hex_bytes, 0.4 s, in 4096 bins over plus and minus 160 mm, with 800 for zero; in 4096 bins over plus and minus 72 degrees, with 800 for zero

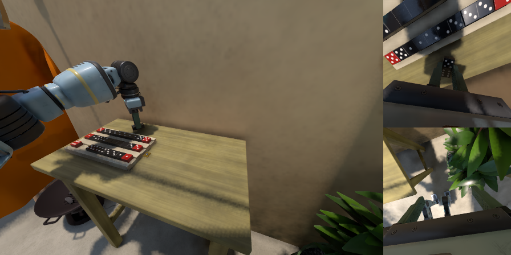R 290 122 65, 0 100 0, 92 0 -38, 110. L -233 261 484, 0 100 0, -53 0 85, 23. Base. Camera 297, 0 50 87, 100 0 0

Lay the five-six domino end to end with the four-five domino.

800800800800800800000A737876E380980763BFFF800800800
